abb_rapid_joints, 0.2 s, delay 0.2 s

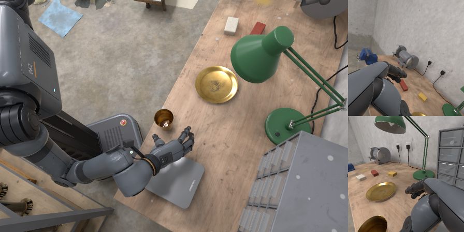R joints -9 15 31 137 59 -87 26, 451 -330 143, 20 66 -72, 97 -23 6, 96, tips 17 -13 122, 29 106 123, 6 107 125, -18 107 121. L joints 61 70 -25 118 -116 70 -73, 560 64 398, 37 -73 -58, -88 -47 2, 96, tips 17 13 122, 29 -106 124, 6 -107 125, -18 -107 121. Torso joints 685. Camera 446 -540 842, 5 36 -93, 94 -32 -8
T_ROB_R: MoveAbsJ [-8.8,14.6,30.9,136.7,59.0,-86.5,26.0], vmax, fine, tool0;
T_ROB_R: g_MoveTo 96.0;
T_ROB_R: Set_thumb [16.9,-12.7,121.9];
T_ROB_R: Set_index [29.1,106.0,123.5];
T_ROB_R: Set_middle [5.6,107.0,124.6];
T_ROB_R: Set_ring [-18.0,106.8,121.1];
T_ROB_L: MoveAbsJ [61.3,69.9,-25.4,117.9,-116.1,70.4,-72.6], vmax, fine, tool0;
T_ROB_L: g_MoveTo 96.0;
T_ROB_L: Set_thumb [16.8,12.6,122.0];
T_ROB_L: Set_index [29.1,-105.9,123.5];
T_ROB_L: Set_middle [5.6,-106.9,124.6];
T_ROB_L: Set_ring [-18.0,-107.0,121.0];
Set_torso [685.4];

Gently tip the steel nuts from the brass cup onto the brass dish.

T_ROB_R: MoveAbsJ [-9.1,16.6,27.5,134.1,63.6,-90.0,20.9], vmax, fine, tool0;
T_ROB_R: Set_thumb [16.8,-12.7,121.9];
T_ROB_R: Set_index [29.1,105.9,123.5];
T_ROB_L: MoveAbsJ [61.3,69.9,-25.3,117.9,-116.0,70.3,-72.7], vmax, fine, tool0;
